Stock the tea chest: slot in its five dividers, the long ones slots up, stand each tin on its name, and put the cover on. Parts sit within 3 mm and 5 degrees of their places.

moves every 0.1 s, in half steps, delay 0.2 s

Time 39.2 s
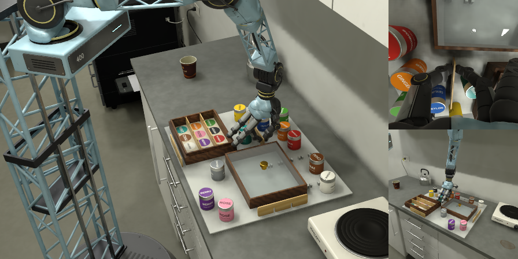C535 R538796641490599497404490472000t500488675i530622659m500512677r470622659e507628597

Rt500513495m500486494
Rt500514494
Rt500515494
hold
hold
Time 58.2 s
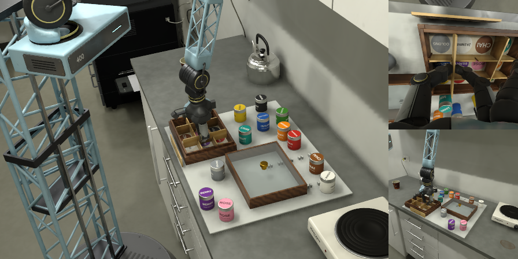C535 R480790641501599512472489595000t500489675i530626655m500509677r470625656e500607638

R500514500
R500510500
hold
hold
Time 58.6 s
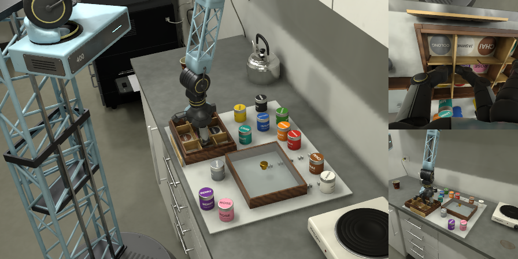C535 R480794642501599512472489595000t500489675i530626655m500509677r470625656e500611639

hold
R501500498t500511495m500481491
R501502498t500500501m500499500
Rt500499500m500501500
hold
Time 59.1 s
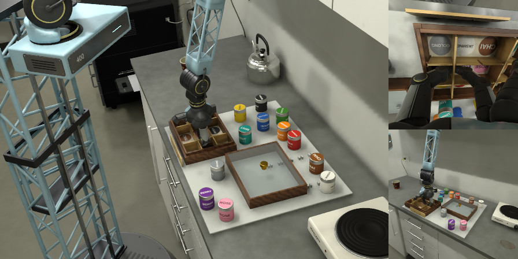C535 R481794641501599512472489595000t500489675i530626655m500510677r470625656e500612639

Rt500499499m500500499
R500498500
R500490500t500496500m500503500
R498476499t500495500m500504500
R497458501t500496500
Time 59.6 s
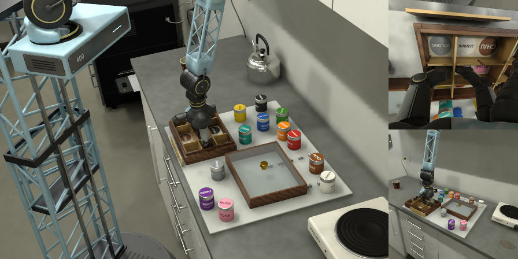C535 R481794641501599512472489595002t500486675i530626655m500512677r470625656e500612639

R496446500500502500500i500499501
R492454499504512502500t500498501m500502501
R488468497506522502500
R486478496507530503500
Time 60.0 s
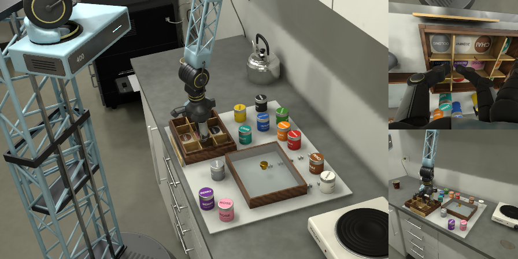C535 R480786642501599512472489595010t500482675i530626655m500516677r470625656e499604638

R484482497509532504500
R479484498510534502500
R480488496511534500500
R477490497511534500500e515512430
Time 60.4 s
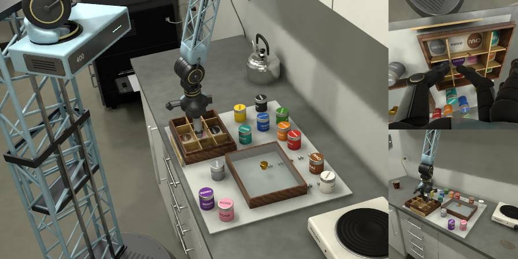C535 R477781641502599517492484598013t500481676i530625656m500517678r470625656e500600629

R477492497511534500500e514514432
R476494496511534500500
R474496495512534498500
R473496497510534498500
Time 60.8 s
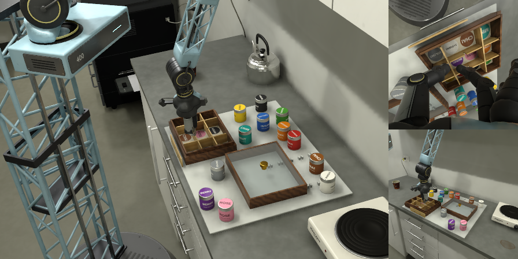C535 R473778641507597523518476596013t500481676i530625656m500517678r470625656e503601616

R475498498511532496500
R475500498511532496500
R474502495511534496500
R475502498509534495500
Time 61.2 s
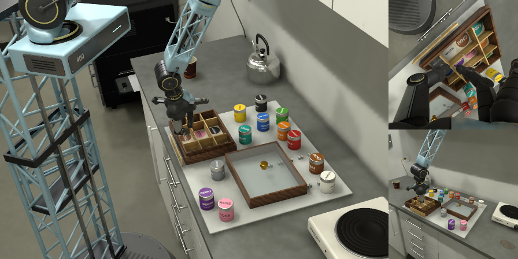C535 R468777640514595526538470588013t500481676i530625656m500517678r470625656e505608606

R473502497509534495500
R474502500509534493500
R472502499508534492500
R473502497506534492500e501578463
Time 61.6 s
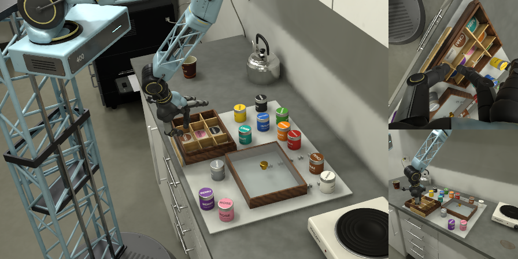C535 R462778640525593528560462571013t500481676i530625656m500517678r470625656e506619596

R474504500506534492500
R474506500508532492500
R477508499506532492500
R478510499504532491500
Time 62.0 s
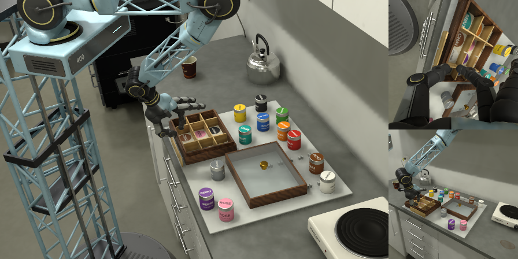C535 R457778640537590525574456551013t500481676i530625656m500517678r470625656e506635588

R480512500504528491500
R487512501503522493500
R492510499502516494500e484554487
R496508500502510496500
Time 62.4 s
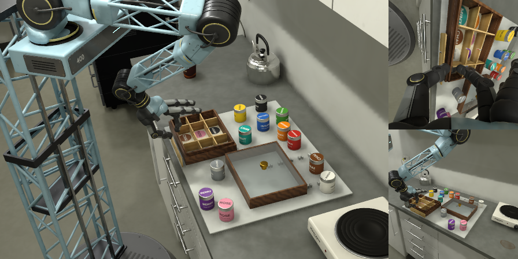C535 R453780639546587518581450532013t500481676i530625656m500517678r470625656e504652583

R499506502501506498500
hold
R500500500
hold
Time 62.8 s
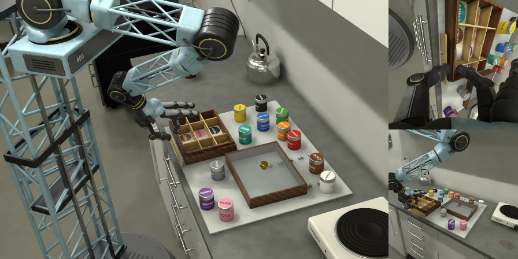C535 R452782639550585515582448524013t500481676i530625656m500517678r470625656e502660581

hold
hold
hold
hold
R499532497499502497500
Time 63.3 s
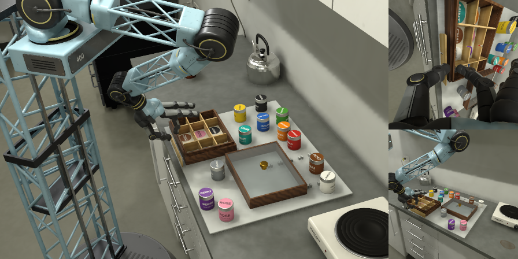C535 R452782639550585515582448524013t500481676i530625656m500517678r470625656e502660581

R497560497
R496554498
R498532499
R496518498
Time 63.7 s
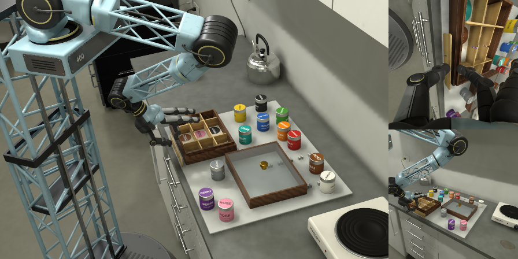C535 R452790639552585514581447523013t500481676i530625656m500517678r470625656e500666583

R498512499
R496506498
R494502498
R494502498
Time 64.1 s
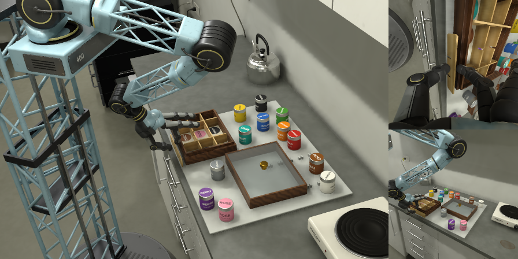C535 R451794639551585514581447523013t500481676i530625656m500517678r470625656e499670583

R494504498
R496506500
R497508501
R498510499
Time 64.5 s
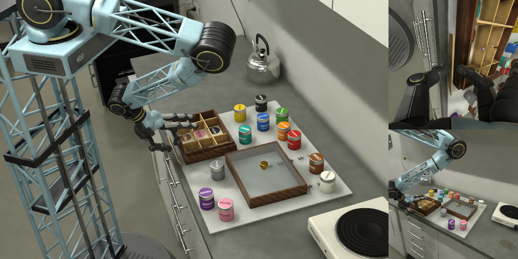C535 R450794638551585514581447523013t500481676i530625656m500517678r470625656e499671583

R501510498
R501508498
R500502500
hold
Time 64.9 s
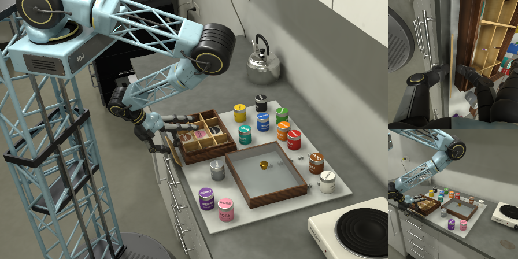C535 R450796638551585514581447523013t500481676i530625656m500517678r470625656e498672584

hold
Rt500502500m500498500
Rt500505500m500495500
Rm500495500
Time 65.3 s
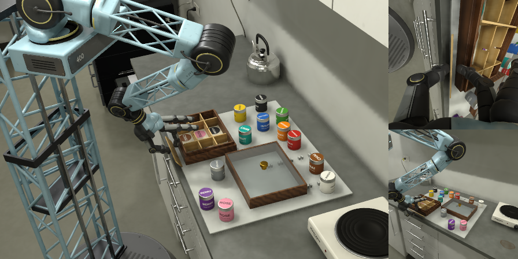C535 R450796638551585514581447523013t500481676i530625656m500517678r470625656e498673584

Rt500505500m500494500
Rt500505500m500494500
Rt500505500m500494500
Rt500504498i500499501m500493497r500499501
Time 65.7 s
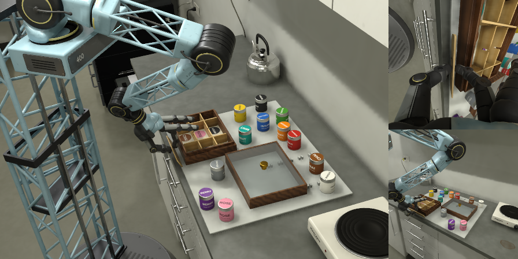C535 R450796638551585514581447523002t500486676i530625656m500511678r470625656e498673584

Rt500513493i500495505m500479488r500494505
Rt500521488i500493506m500466479r500493506
Rt500523487i500493506m500464477r500492506
Rt500523488i500492506r500492506
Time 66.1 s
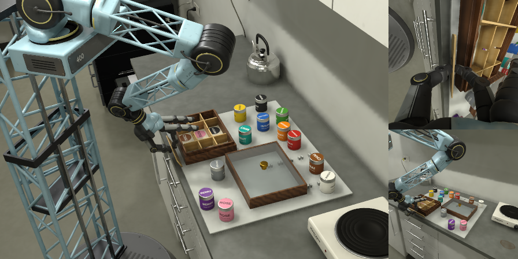C535 R450796638551585514581447523000t500487676i530624657m500509678r470624658e498673584

Ri500492506r500492506
Ri500492506r500492505
Ri500492505r500492505
Ri500492505r500492505
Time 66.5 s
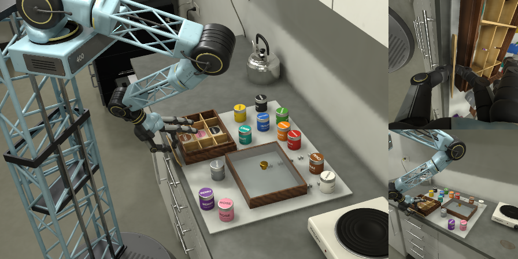C535 R450796638551585514581447523000t500489675i530613666m500509678r470613666e498673584

Ri500492505r500492505
Ri500492505r500492505
Rr500491504
R500498500
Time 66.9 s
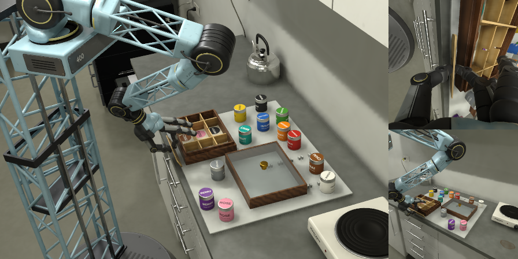C535 R450796638551585514581447523000t500489675i530604672m500509678r470603672e498673584

R500490500
R500476500
R500456500e507474488
R500442500
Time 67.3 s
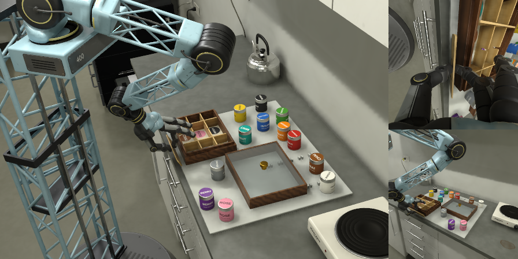C535 R450795638551585514581447523000t500489675i530599675m500509678r470595676e499672584

R506436502499496502500
R511438505499488502500
R516456509498478506500
R518474510497470507500
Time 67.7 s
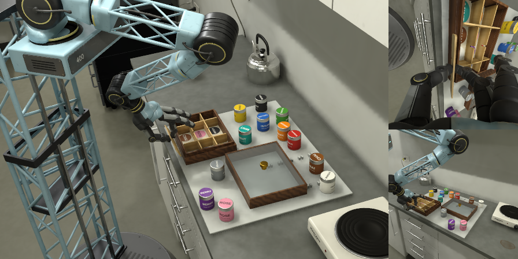C535 R451783639550585515581447525000t500489675i530599675m500509678r470595676e501664582

R519484511496466509500
R521488511495464511500
R522490514493464510500
R522492514494464508500
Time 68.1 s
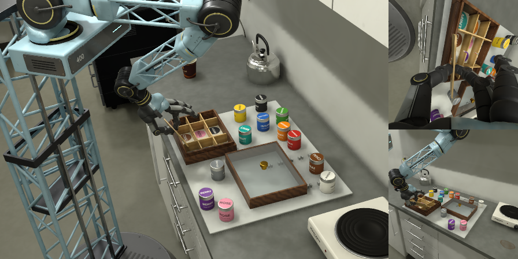C535 R454777641541588523576453544000t500489675i530599675m500509678r470595676e505645587

R522494514494464508500
R523496512493464510500
R524496515492464509500e494424543
R524498515491464507500
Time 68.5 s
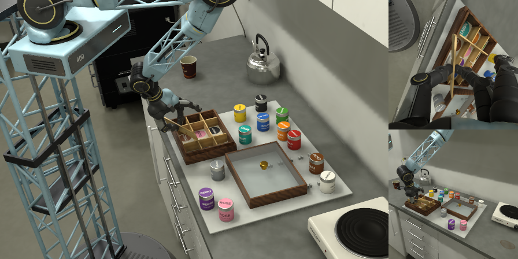C535 R459776644529591529564459565000t500489675i530599675m500509678r470595676e507626595

R524498515491464507500
R524498515491464507500
R524498515491466505500
R523500517491466505500
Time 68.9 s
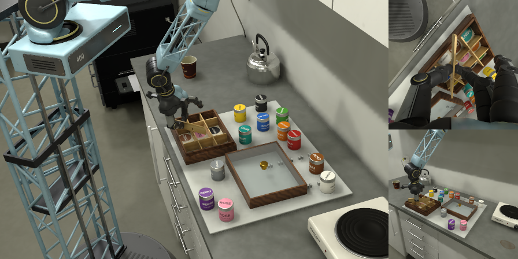C535 R463775647516594529545467583000t500489675i530599675m500509678r470595676e505611605

R523500517489464504500
R522500516489464504500
R523500517490464502500
R523502517489464500500
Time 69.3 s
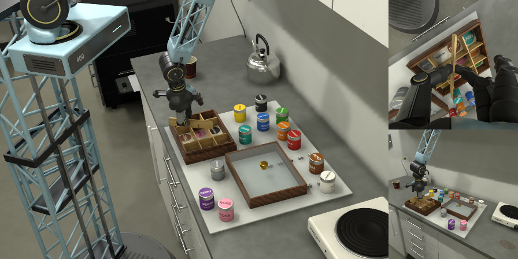C535 R468776651506597525522474594000t500489675i530599675m500509678r470595676e503602618

R522502514489466500500
R519504517489466500500
R520504513489468500500
R517506512491472501500
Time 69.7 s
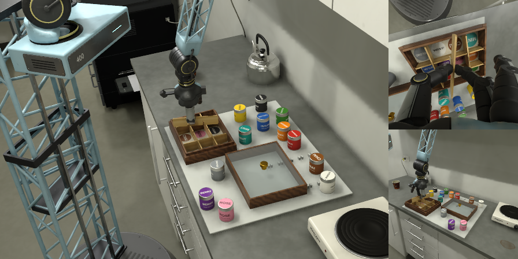C535 R472776654500598520500480598000t500489675i530599675m500509678r470595676e499596632

R513506510492476499500
R508508508494482498500
R503506503496490498500
R500504500498494499500
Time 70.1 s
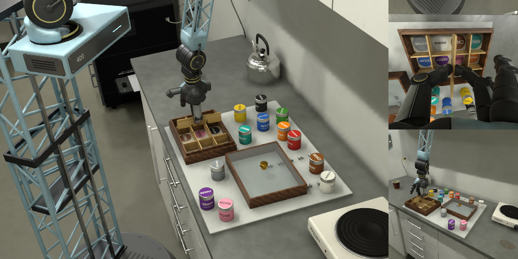C535 R476777656497599512477487596000t500489675i530599675m500509678r470595676e495595643

hold
hold
hold
Ri500511493r500511494
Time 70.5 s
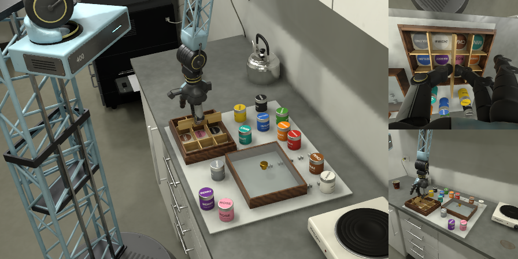C535 R477778656497599511473488596000t500489675i530599675m500509678r470595676e494595647

Ri500514491r500515492
Ri500514491r500515492
Ri500514490r500514491
Ri500513490r500513491
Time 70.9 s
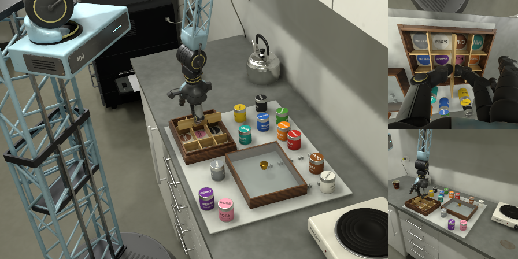C535 R477778657497599511473489596000t500489675i530609669m500509678r470606670e494595647

Ri500511491r500511492
Rr500508494
Ri500503497r500506495
hold
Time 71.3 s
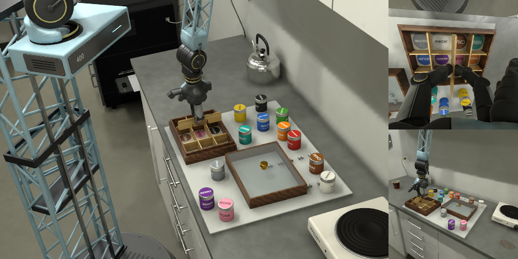C535 R477778657497599511473489596000t500489675i530624658m500509678r470621660e494595647

hold
R499510497503498499500
R498520495505498498500
R500522496
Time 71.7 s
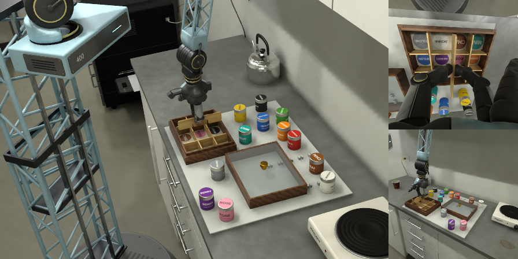C535 R477778657497599511473488596000t500489675i530624658m500509678r470625656e494595647

R499520497
R500518500
R500518500
R501518498
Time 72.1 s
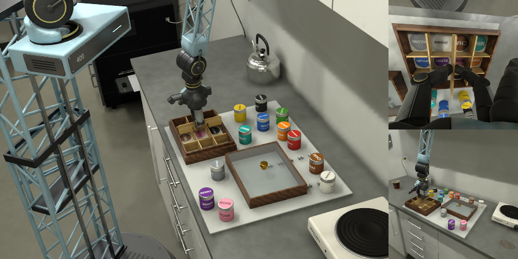C535 R476783656498599513472487595000t500489675i530623658m500509678r470626656e496600645

R498520499
R500518500
R500516500
R500516500
